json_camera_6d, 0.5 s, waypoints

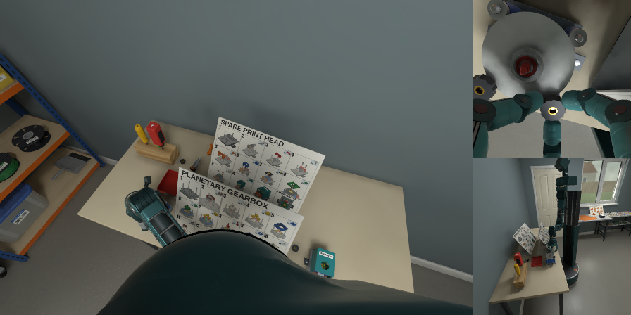R -308 220 778, 0 56 83, 86 42 -29, 23, tips 0 -19 152, 17 10 153, -18 10 153. Base. Camera 861, 0 -57 -82
{"arm": {"position": [-0.308, 0.220, 0.778], "rotation": [0.511, -0.709, 0.487, 0.859, 0.423, -0.287], "gripper": 0.023, "thumb": [0.000, -0.019, 0.152], "index": [0.017, 0.010, 0.153], "middle": [-0.018, 0.010, 0.153]}, "base": [0.000, 0.000, 0.000]}

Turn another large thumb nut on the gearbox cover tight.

{"arm": {"position": [-0.309, 0.220, 0.778], "rotation": [0.514, -0.708, 0.485, 0.858, 0.424, -0.290], "gripper": 0.033, "thumb": [0.000, -0.024, 0.152], "index": [0.022, 0.012, 0.152], "middle": [-0.021, 0.013, 0.152]}, "base": [0.000, 0.000, 0.000]}
